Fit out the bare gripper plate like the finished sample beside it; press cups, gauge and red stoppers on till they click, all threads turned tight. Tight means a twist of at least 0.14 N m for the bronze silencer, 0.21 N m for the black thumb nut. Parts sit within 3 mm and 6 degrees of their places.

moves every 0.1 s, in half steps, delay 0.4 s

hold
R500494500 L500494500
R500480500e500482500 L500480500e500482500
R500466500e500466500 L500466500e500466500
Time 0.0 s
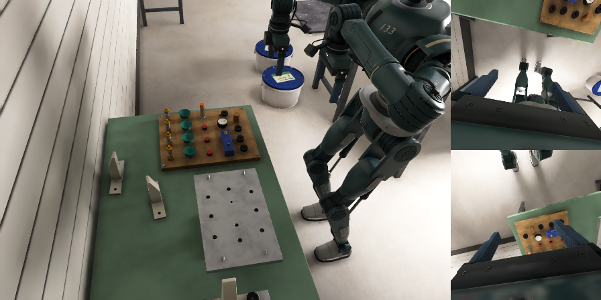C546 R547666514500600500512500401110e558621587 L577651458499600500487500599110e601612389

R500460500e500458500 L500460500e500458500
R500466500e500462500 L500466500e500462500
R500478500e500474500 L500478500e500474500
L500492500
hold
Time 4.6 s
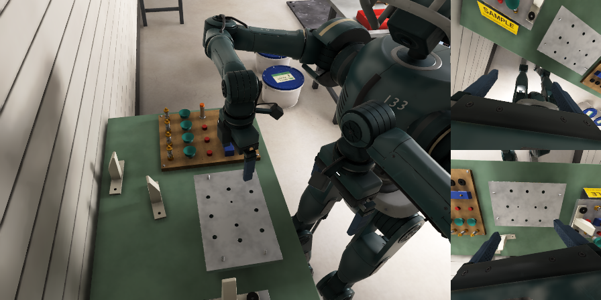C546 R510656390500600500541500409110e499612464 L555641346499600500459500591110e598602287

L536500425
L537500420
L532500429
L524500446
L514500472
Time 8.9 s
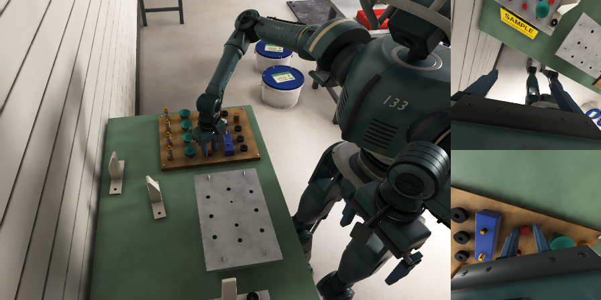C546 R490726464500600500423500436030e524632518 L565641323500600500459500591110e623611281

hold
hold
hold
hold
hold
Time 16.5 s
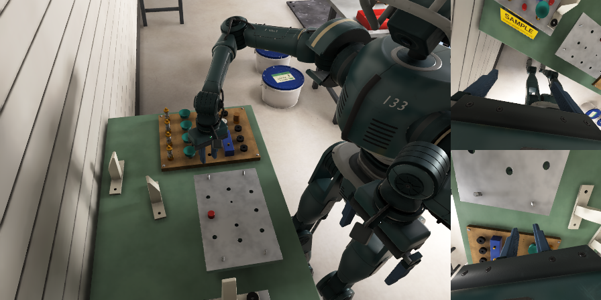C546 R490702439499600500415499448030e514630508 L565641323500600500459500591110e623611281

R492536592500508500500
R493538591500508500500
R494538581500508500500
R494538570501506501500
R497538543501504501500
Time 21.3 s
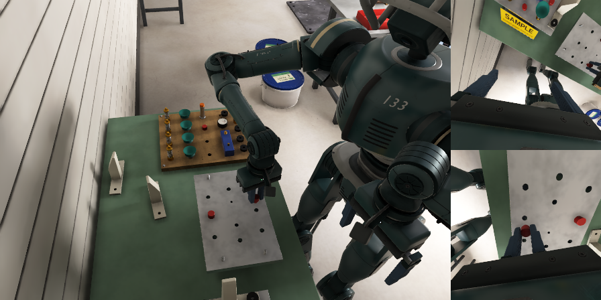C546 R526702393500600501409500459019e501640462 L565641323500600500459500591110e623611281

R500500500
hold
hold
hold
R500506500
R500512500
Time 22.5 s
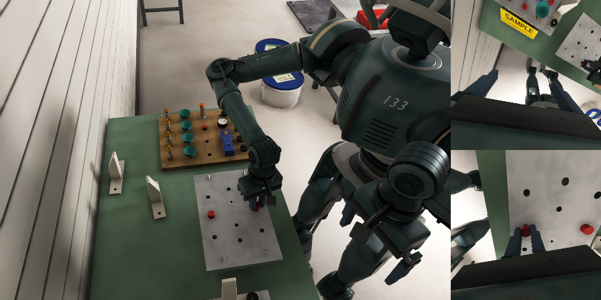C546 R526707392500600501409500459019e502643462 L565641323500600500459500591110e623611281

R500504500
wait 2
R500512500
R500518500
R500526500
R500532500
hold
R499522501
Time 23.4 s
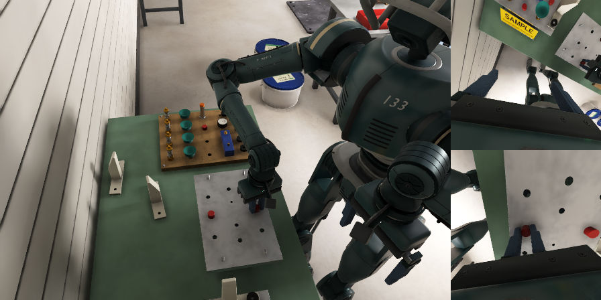C546 R526709392499600501409500459019e502643462 L565641323499600500459500591110e623611281

R499508501
R499492501
R499488501
hold
hold
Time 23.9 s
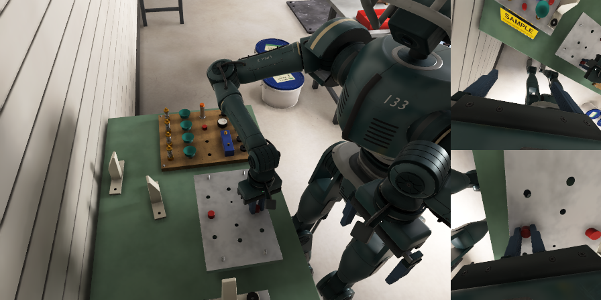C546 R526710392500600500409500459019e502644462 L566641323499600500459500591110e623611281

hold
R499494501
R499500501500500500511
R499502501
hold
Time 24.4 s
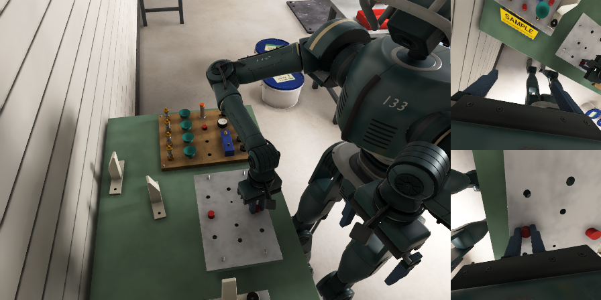C546 R526710392500600500409500459019e502644462 L565641323500600500459500591110e623611281

R500502500
hold
hold
R501474501
R499448507
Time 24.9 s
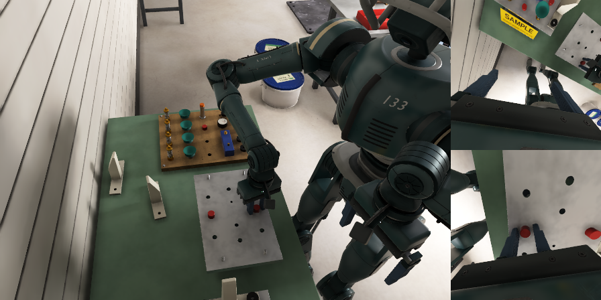C546 R526710392500600500409500459030e502644462 L565641323500600500459500591110e623611281

R484450539500502500500
R468468574500504500500
R461482594500506500500
R461492597500508500500
R461496597500508500500
R461498600503506500500
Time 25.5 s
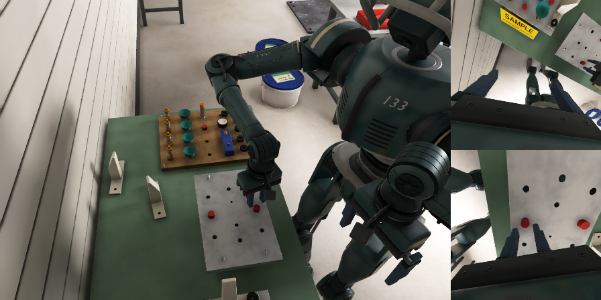C546 R524702398500600500408500460030e501638472 L565641323500600500459500591110e623611281

R460500601503506500500
R461504597500508500500
R461508597500508500500
R458512597500506500500
R460516596501506499500
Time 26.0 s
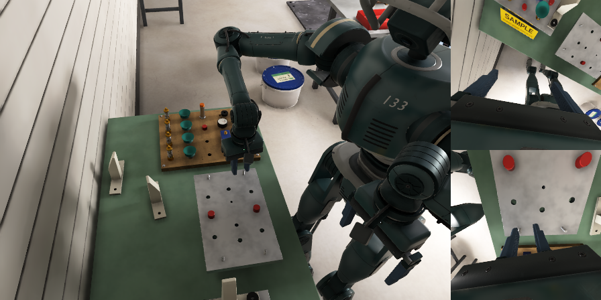C546 R513699426500600501406500466030e511633502 L565641323499600500459500591110e623611281

R462518595501508499500
R461522594501508501500
R461526594501506501500
R460528596500506500500
R461530594500508500500
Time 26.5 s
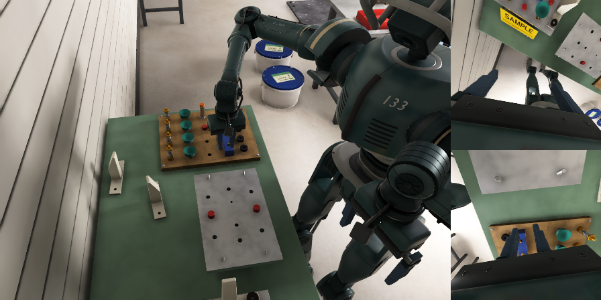C546 R502703453501600500404501472030e528628523 L565641323500600500459500591110e623611281

R461532594501508501500
R462534593500506500500
R466536585500506500500
R470536572501506501500
R481538545
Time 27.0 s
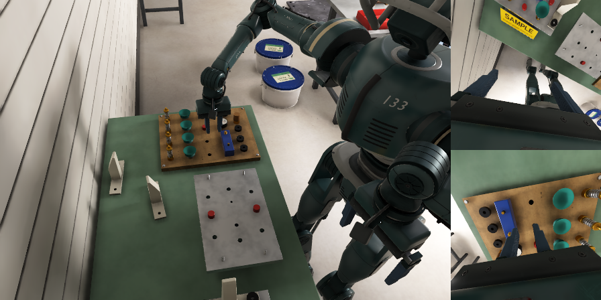C546 R492710480500600501402500479030e538624530 L565641323500600500459500591110e623611281

R492536517
R499520504
hold
R500500500
hold
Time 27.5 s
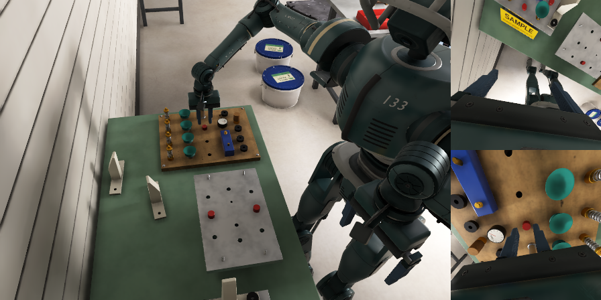C546 R485719498500600501401500483030e539624530 L565641323499600500459500591110e623611281

hold
R501518499500502500500
R501532499
R500524500
R500508500
hold
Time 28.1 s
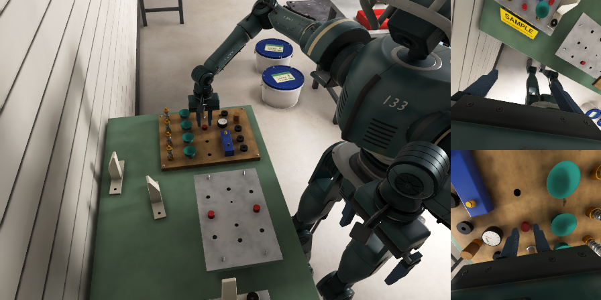C546 R485723499500600501401500484030e538626530 L565641323499600500459500591110e623611281

hold
R500500500500500500481
hold
hold
hold
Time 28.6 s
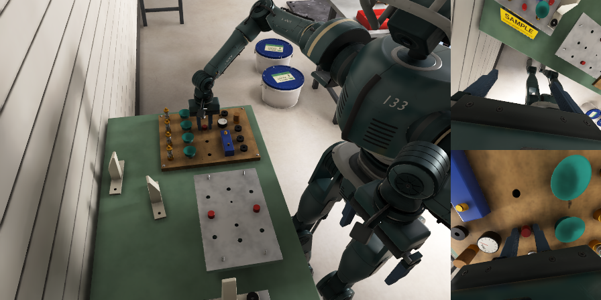C546 R485726499500600501401500484030e536627529 L565641323500600500459500591110e623611281

hold
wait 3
R500472500
R501444493
R509438463
R519448431
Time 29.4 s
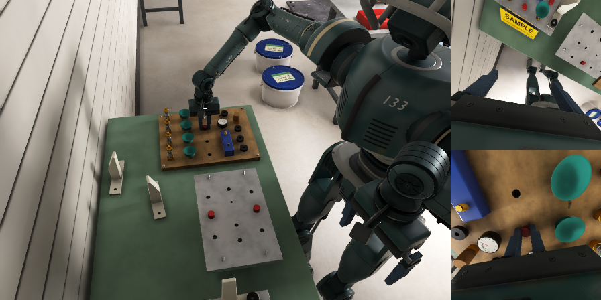C546 R485726499500600501401500484019e536627529 L565641323500600500459500591110e623611281

R522460412
R525472404
R526478400
R526480400
R526482400
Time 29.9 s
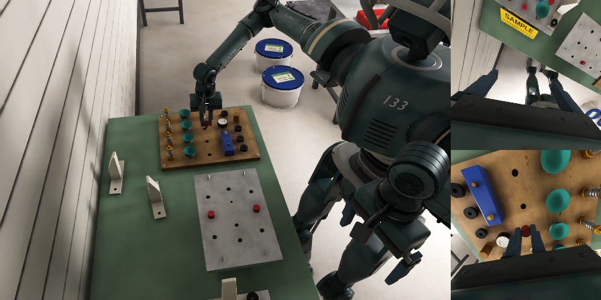C546 R488712485500600501401500484019e538625530 L565641323500600500459500591110e623611281

R527482401
R527482401e448516453
R526482400
R525480401
R527482401
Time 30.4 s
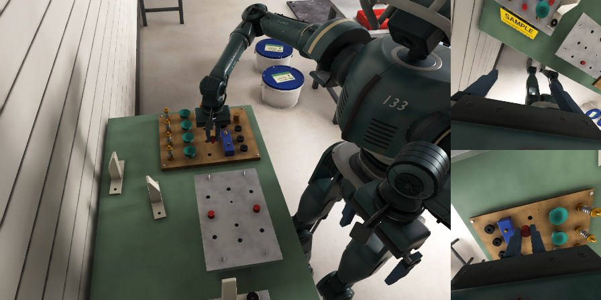C546 R495707457500600501401500484019e526630521 L565641323500600500459500591110e623611281

R526482400
R525484401
R525490407
R523496418e469510424
R513512450
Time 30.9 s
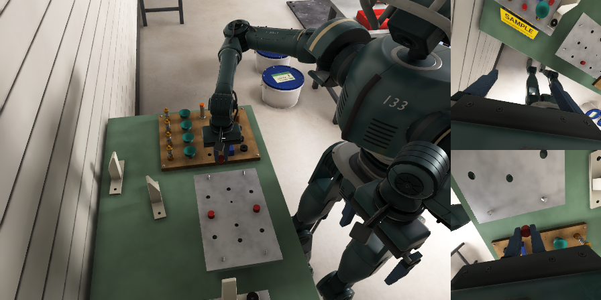C546 R502702429500600501401500484019e511636502 L565641323500600500459500591110e623611281

R504524477497500500500
R503520494
hold
hold
R500500500
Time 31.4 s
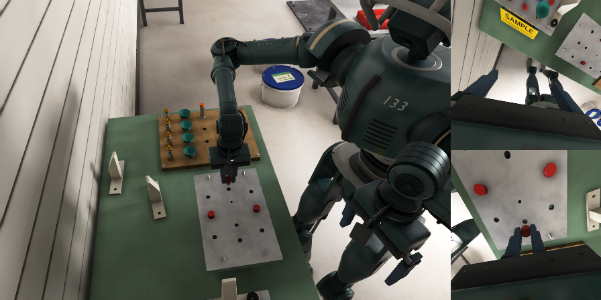C546 R506702412500600501401500484019e504639486 L565641323500600500459500591110e623611281

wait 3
R500508500501498501500
R500514500
R500518500
R500518500
R500518500
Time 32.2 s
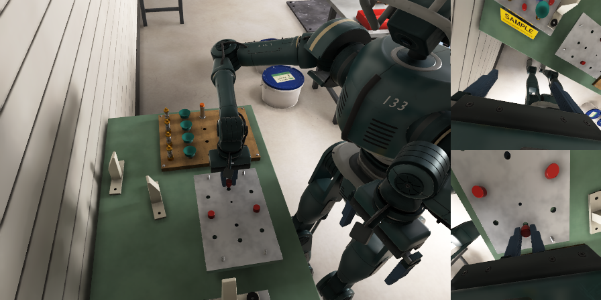C546 R506704411500600500401500484019e505640486 L565641323500600500459500591110e623611281

R500518500
hold
R500504500
hold
hold
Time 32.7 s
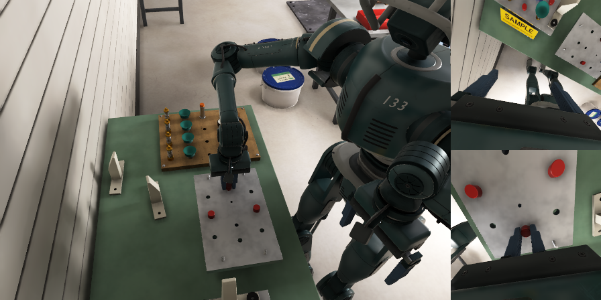C546 R506709411499600501401500484019e505643485 L565641323500600500459500591110e623611281

R500512500
R500518500
R500526500
R500530500
R500530500
R499524501
R499508501
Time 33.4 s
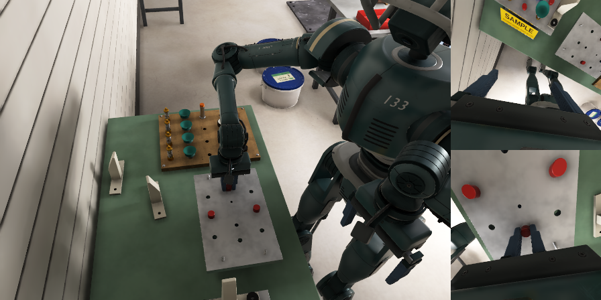C546 R506710411499600501401499484019e505643485 L566641323499600500459500591110e623611281

R499492501
R499488501
hold
hold
hold
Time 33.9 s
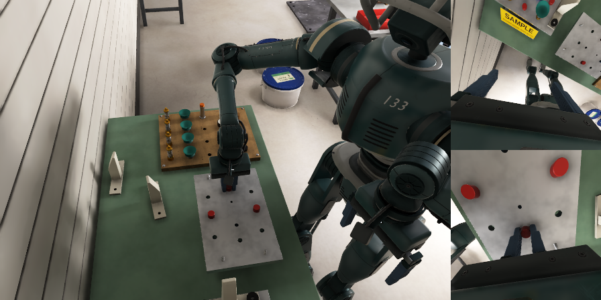C546 R506710411500600501401500483019e505643485 L565642323500600500459500591110e623611281

R499494501
R499500501501500501511
R499502501
hold
hold
hold
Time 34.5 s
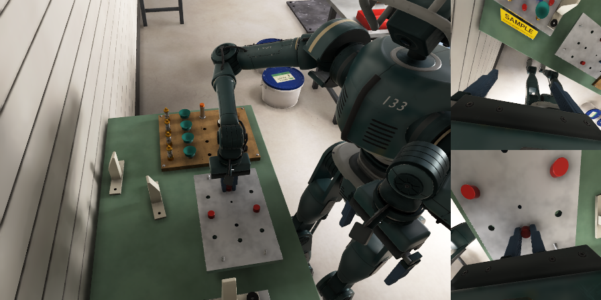C546 R506710411500600500401500483019e505643485 L565641323500600500459500591110e623611281

hold
R503474500
R502450507501500499515
R498456541
R498478579
R498494598
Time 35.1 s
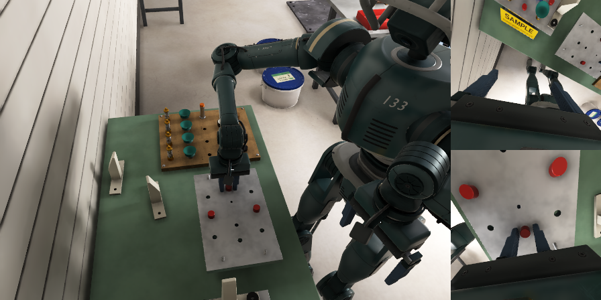C546 R506710411499600501401499484030e505643485 L565641323500600500459500591110e623611281

R500504602
R500508599
R498510601
R498510603
R498510601
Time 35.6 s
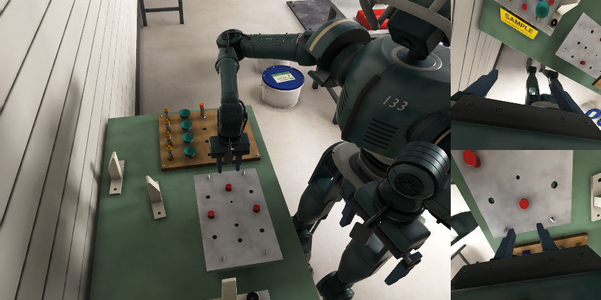C546 R506702426500600501401500484045e510637500 L565641323500600500459500591110e623611281

R498514601500502500500
R498518598
R498528589
R498538574
R498542544
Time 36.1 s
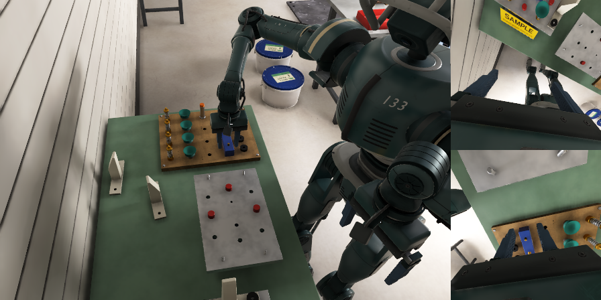C546 R506704455500600501401500484045e528630523 L565641323500600500459500591110e623611281

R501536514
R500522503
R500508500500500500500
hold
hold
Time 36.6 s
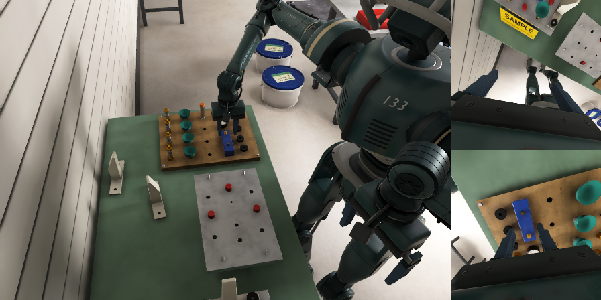C546 R506714476500600501401500484045e541624531 L565641323500600500459500591110e623611281

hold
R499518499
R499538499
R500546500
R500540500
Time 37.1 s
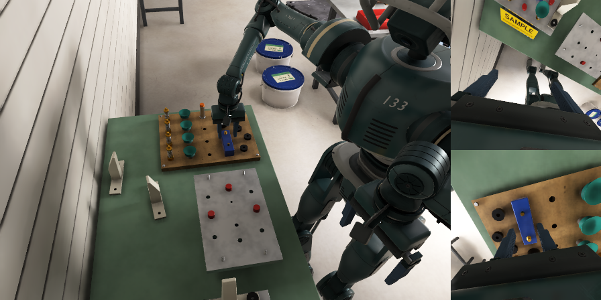C546 R506716476500600501401500484045e540624531 L565641323500600500459500591110e623611281

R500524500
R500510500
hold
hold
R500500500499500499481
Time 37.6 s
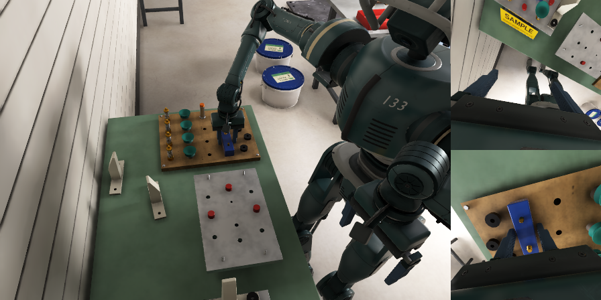C546 R506725476500600501401500484045e537628529 L565641323500600500459500591110e623611281

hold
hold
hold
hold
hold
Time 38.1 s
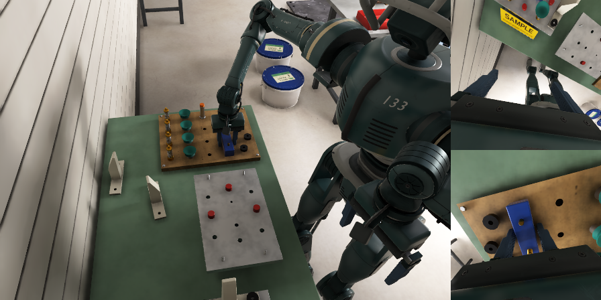C546 R506726476500600501401500484038e537628529 L565641323500600500459500591110e623611281

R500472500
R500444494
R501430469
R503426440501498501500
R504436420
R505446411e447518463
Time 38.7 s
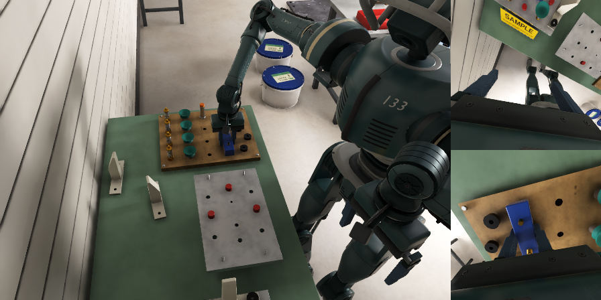C546 R506724476500600501401500484034e538627529 L565641323500600500459500591110e623611281

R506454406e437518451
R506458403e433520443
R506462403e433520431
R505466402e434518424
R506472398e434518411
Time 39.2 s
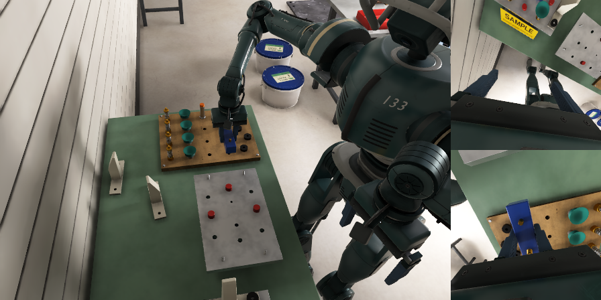C546 R507705457500600501401500484034e528629523 L565641323500600500459500591110e623611281

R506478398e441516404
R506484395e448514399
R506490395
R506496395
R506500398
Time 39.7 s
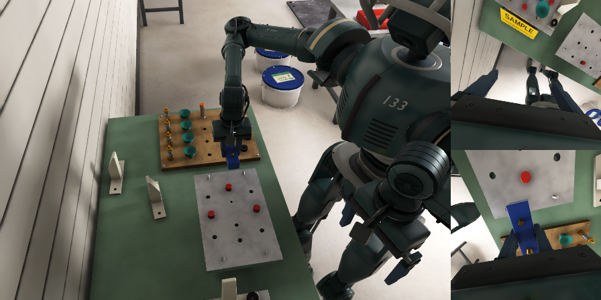C546 R508696429500600501401500484034e510634500 L565641323500600500459500591110e623611281

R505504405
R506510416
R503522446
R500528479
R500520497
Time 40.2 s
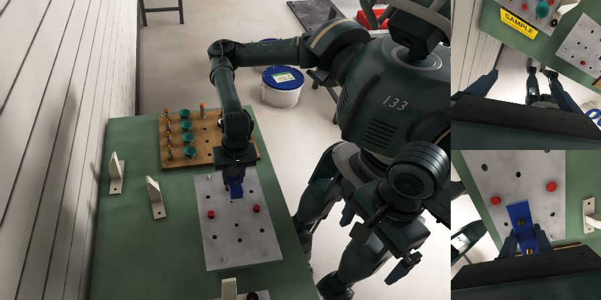C546 R509695400500600501401500484034e501638471 L565641323500600500459500591110e623611281

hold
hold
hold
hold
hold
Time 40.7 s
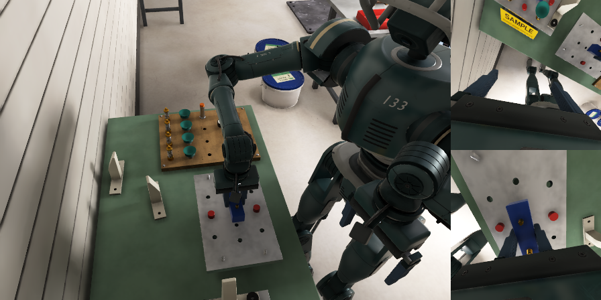C546 R510700390500600501401500484034e501641464 L565641323500600500459500591110e623611281

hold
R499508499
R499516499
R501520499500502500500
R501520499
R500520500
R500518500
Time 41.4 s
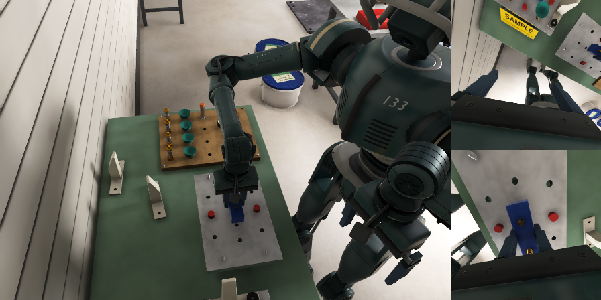C546 R510702390500600501401500484034e501642464 L565641323500600500459500591110e623611281

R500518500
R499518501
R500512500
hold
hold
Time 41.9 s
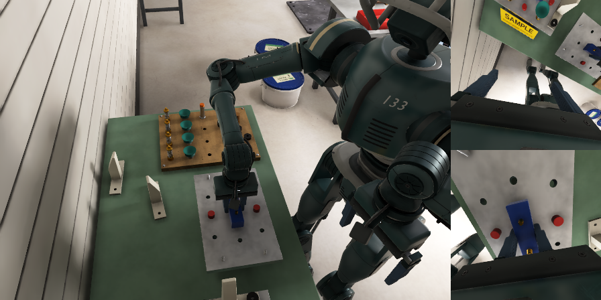C546 R510708390500600501401500484034e502645464 L565641323500600500459500591110e623611281

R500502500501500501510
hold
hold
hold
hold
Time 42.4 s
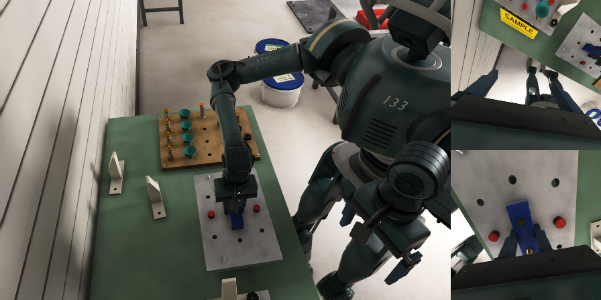C546 R510709390500600501401500484038e502645464 L565641323500600500459500591110e623611281

hold
R500472500
R499440501
R499414504
R499402513500500500506
R498410536
R493428564
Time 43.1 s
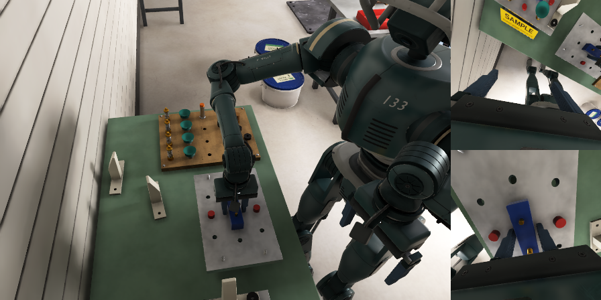C546 R510705390499600501401500484044e502642464 L565641323500600500459500591110e623611281

R493464588
R491496602
R490518607501500499500
R491528605
R493532607e549490606
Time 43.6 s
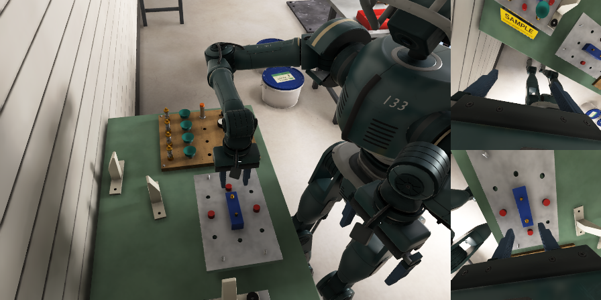C546 R509683401499600500401499484050e501633477 L565641323500600500459500591110e623611281

R491532605
R490530604
R491530605
R491530605
R491530602
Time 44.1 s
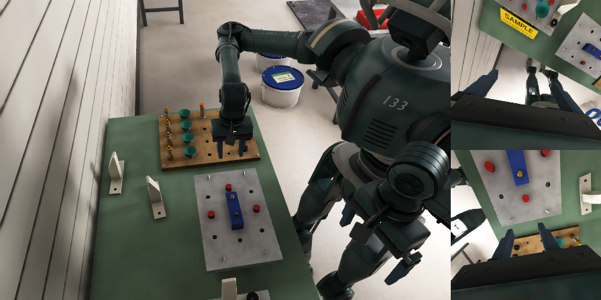C546 R507688430499600501401500484050e513631507 L565641323500600500459500591110e623611281

R491532602
R491532605
R490530604
R490530604
R491534605
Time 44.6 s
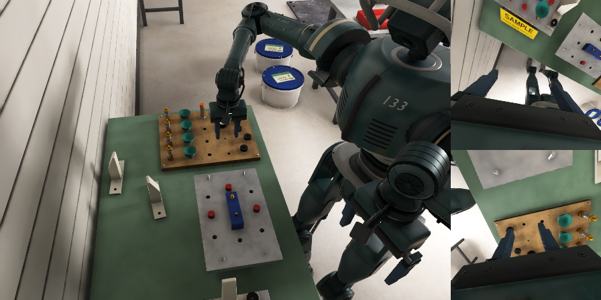C546 R505697459500600501401500484050e535625528 L565641323499600500459500591110e623611281

R491538600
R493546588
R494550570500500500500
R495548541
R498540514
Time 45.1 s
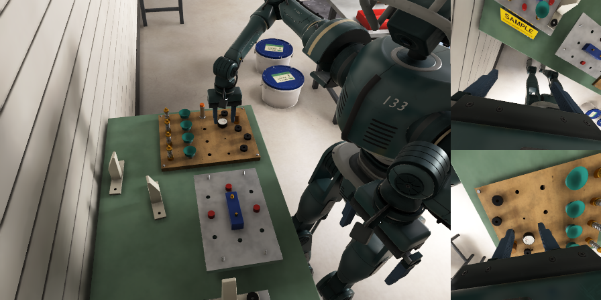C546 R503706489500600501401500484050e551617536 L565641323500600500459500591110e623611281

R500524503
R500506500500500500500
hold
hold
hold
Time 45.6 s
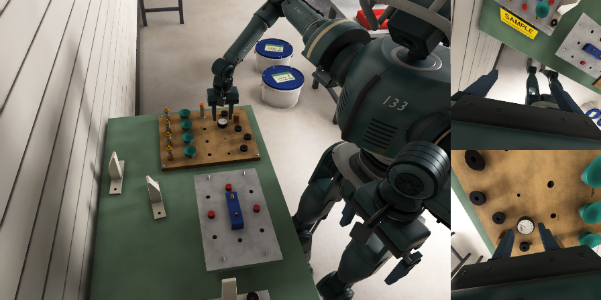C546 R502718501500600501401500484050e550618535 L565641323500600500459500591110e623611281

R500510500
R501522501
R501526501
R500522500
R500514500
R500506500
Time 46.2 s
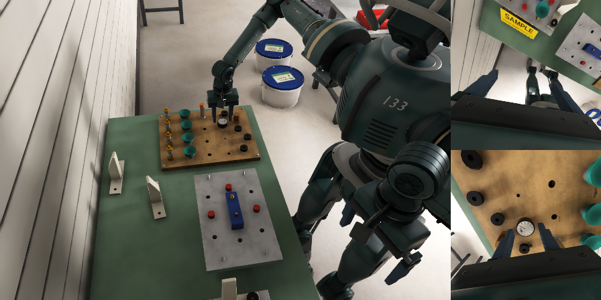C546 R502719501500600501401500484050e550618535 L565641323500600500459500591110e623611281

R500502500
hold
hold
R500500500500500500481
hold
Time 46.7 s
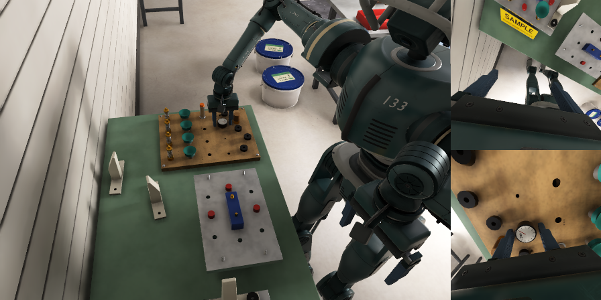C546 R502724501500600501401500484050e547620534 L565641323500600500459500591110e623611281

hold
hold
hold
hold
hold
hold
